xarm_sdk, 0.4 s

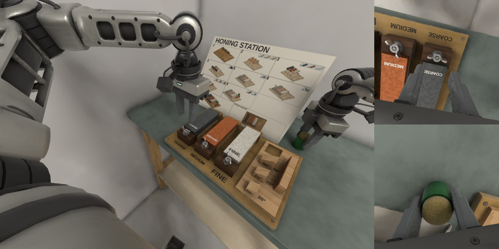R 572 -159 35, 0 0 -100, -96 -27 0, 41. L 393 198 132, 0 0 -100, 25 97 0, 36. Base. Head 29 43. Camera 112 40 390, 64 36 -68, 49 -87 0
right.set_servo_cartesian([572.2, -158.8, 35.5, -179.8, 0.1, -74.5])
right.set_gripper_position(316)
left.set_servo_cartesian([393.2, 197.6, 132.0, -179.8, 0.1, 165.7])
left.set_gripper_position(277)
base.move(0.0, 0.0, 0.0)
head.move(29.0, 43.0)

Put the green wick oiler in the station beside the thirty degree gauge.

right.set_servo_cartesian([572.2, -158.8, 61.5, -179.8, 0.1, -74.5])
right.set_gripper_position(268)
left.set_servo_cartesian([393.5, 197.6, 131.7, -179.8, 0.1, 165.7])
